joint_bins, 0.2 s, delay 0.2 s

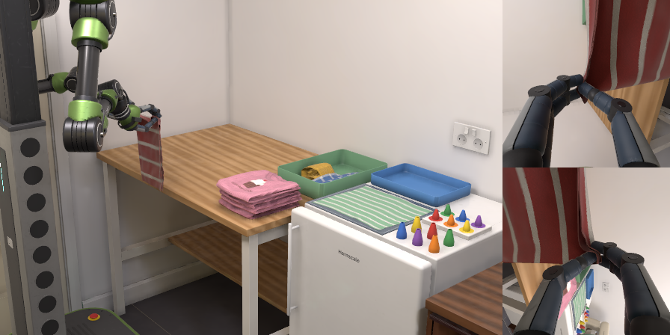R joints -51 -40 143 -20 -79 39, 348 -84 282, 93 18 -32, 31 6 95, 0, tips 0 7 141, 12 15 148, -12 23 145. L joints -50 -41 144 -19 -78 38, 347 88 284, 93 -19 -31, -31 6 -95, 0, tips 0 -3 143, 12 -12 146, -12 -12 146. Torso joints 746. Base. Camera -856 -2229 956, 57 75 -33, 80 -61 0

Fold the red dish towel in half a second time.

128 128 128 128 128 128 0 128 128 128 128 128 128 128 128 128 128 128 128 128 128 128 0 128 128 128 128 128 128 128 128 128 128 128 128 128
